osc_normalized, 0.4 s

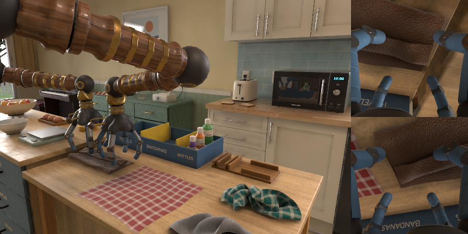R 573 41 46, 0 0 -100, 86 51 0, 120, tips 0 -70 179, 70 0 179, 0 69 179, -69 0 179. L 567 243 45, 0 0 -100, -87 49 0, 119, tips 0 70 179, 69 0 179, 0 -69 179, -69 0 179. Base. Camera -69 -758 437, 77 60 -23, 62 -79 0

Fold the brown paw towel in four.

[0.028, 0.004, 0.001, 0.000, 0.000, 0.000, -0.22, 0.000, 0.000, 0.000, 0.000, 0.000, 0.000, 0.000, 0.000, 0.000, 0.000, 0.000, 0.000, 0.022, 0.005, 0.000, 0.000, 0.000, 0.000, -0.22, 0.000, 0.000, 0.000, 0.000, 0.000, 0.000, 0.000, 0.000, 0.000, 0.000, 0.000, 0.000, 0.000, 0.000, 0.000]
